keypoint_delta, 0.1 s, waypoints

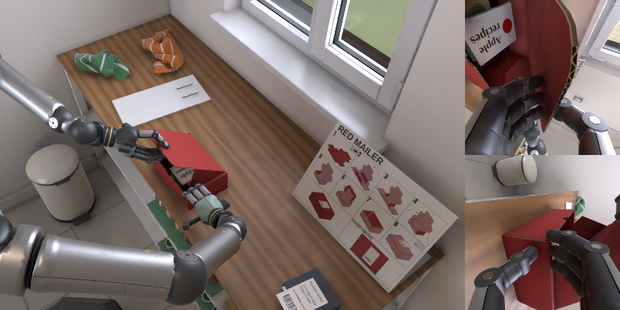R -123 1100 761, -53 41 74, -25 -91 33, 15, tips 0 -15 145, 23 14 147, 0 17 147, -23 17 147. L -208 971 852, 93 37 5, 35 -90 26, 0, tips 0 11 143, 23 -7 146, 0 -5 145, -23 -2 145. Base. Camera 1176, 0 76 65, 100 0 0

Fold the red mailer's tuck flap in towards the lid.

R497507499499488506507515497t500500500i500501500m500490497r500492498 L529465520493516495491514494t500476485i500514493m500512494r500513493 B500500500
